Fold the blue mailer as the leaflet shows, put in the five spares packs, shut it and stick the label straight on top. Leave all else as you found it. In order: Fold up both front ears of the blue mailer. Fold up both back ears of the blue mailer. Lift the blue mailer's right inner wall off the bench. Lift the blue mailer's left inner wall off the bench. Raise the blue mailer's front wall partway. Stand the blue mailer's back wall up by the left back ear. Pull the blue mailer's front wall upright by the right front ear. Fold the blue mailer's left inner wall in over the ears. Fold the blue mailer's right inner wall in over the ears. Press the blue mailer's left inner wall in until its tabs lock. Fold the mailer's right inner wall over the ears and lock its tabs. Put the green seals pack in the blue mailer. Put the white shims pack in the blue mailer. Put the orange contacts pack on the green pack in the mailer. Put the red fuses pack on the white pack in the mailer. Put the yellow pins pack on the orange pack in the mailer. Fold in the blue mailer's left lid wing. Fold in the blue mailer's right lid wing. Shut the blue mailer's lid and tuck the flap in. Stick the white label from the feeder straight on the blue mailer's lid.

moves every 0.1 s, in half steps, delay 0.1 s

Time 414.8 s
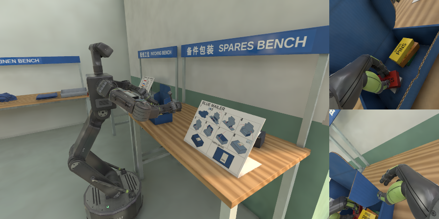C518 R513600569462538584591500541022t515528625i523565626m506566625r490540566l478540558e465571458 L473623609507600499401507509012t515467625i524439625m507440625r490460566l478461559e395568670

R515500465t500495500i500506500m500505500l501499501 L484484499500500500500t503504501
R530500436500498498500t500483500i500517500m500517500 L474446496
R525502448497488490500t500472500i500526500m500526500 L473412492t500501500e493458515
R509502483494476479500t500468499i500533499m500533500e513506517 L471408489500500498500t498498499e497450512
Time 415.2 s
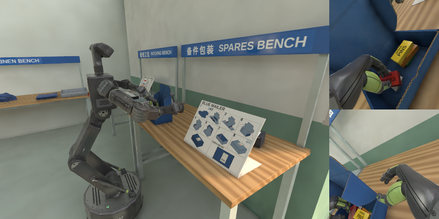C518 R518600560460540583590498544053t515513625i523581626m506581626r490540566l479539559e463572456 L470614608507600499401507509015t517470626i524439625m507440625r490460566l478461559e394563672

R506502503490472473500m500525500 L481412488501490494500t498497499e510460503
R505502506490472473500t500486498 L491416485501478488500e525468492
R506506504490472475500i500503499 L498420482503470484500
R506506503490472475500 L502422480504468482500
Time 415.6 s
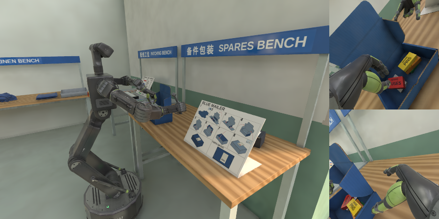C518 R519602560452553570576486563096t515489623i523604625m507606626r490540566l479539559e467573462 L468596606515599502401515495013t515468625i524439625m507440625r490460566l478461559e398556671

R506504503490472473500 L502422478504466482500
R504502502492474473500 L502422478504466482500
R504502504492474473500 L500422478504466482500e560458453
R504504504490472473500 L500428478504468482500e554444454
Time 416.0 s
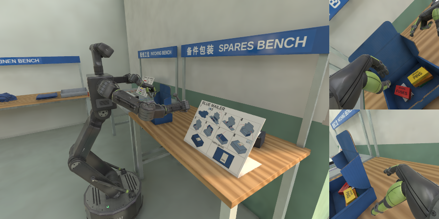C518 R521604560451566556558477578096t515488623i523605624m507606626r490540566l479539559e471573469 L469579601526596509408528471013t515467625i523439625m507440625r490460566l478461559e410549663

R504504504490472475500 L501448486503476486500e537446463
R502506504490472475500 L499472494503486494500e520466478
R502504504490472473500 L498486498500494498500e507482493
R502502504490474473500 Le502492496
